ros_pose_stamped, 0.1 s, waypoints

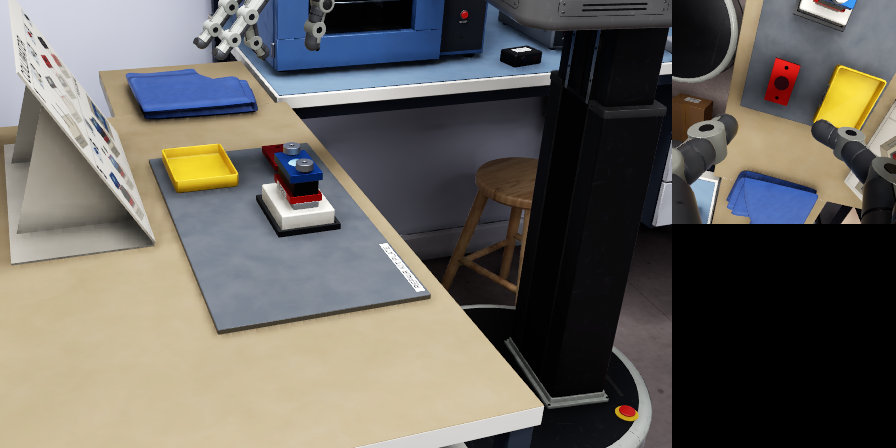R 535 107 1061, 0 0 -100, 93 36 0, 67, tips 0 -54 176, 30 124 158, 0 36 178, -30 124 158. Camera 765 1437 1458, -21 -86 -47, -97 22 3
pose: {position: {x: 0.5353, y: 0.1069, z: 1.0608}, orientation: {x: -0.564, y: -0.826, z: 0.002, w: 0.001}}
gripper: {position: 0.0667}
thumb: {thumb_x: 0.0000, thumb_y: -0.0542, thumb_z: 0.1763}
index: {index_x: 0.0303, index_y: 0.1236, index_z: 0.1580}
middle: {middle_x: 0.0000, middle_y: 0.0358, middle_z: 0.1782}
ring: {ring_x: -0.0303, ring_y: 0.1237, ring_z: 0.1580}

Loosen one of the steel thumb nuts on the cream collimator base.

pose: {position: {x: 0.5395, y: 0.1498, z: 1.0576}, orientation: {x: -0.644, y: -0.765, z: 0.002, w: 0.001}}
gripper: {position: 0.0531}
thumb: {thumb_x: 0.0000, thumb_y: -0.0432, thumb_z: 0.1763}
index: {index_x: 0.0303, index_y: 0.1248, index_z: 0.1572}
middle: {middle_x: 0.0000, middle_y: 0.0307, middle_z: 0.1781}
ring: {ring_x: -0.0303, ring_y: 0.1248, ring_z: 0.1572}
